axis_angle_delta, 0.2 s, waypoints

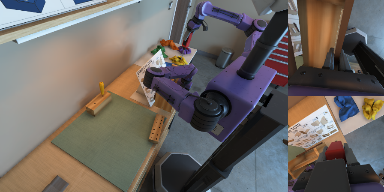R 531 -343 435, 26 0 -96, 0 -100 0, 46. L 341 -115 140, 4 3 -100, -95 -30 -5, 16. Base. Camera 6 670 874, 46 -54 -70, -70 -71 9

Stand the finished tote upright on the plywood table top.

right position: -0.2 0.2 0.2; rotation: -0.45 -0.87 0.18 0.1; gripper: 3.6
left position: 1.1 -1.2 -3.0; rotation: 0.02 -1.00 -0.01 2.5; gripper: 0.0
base: 0.0 0.0 0.0
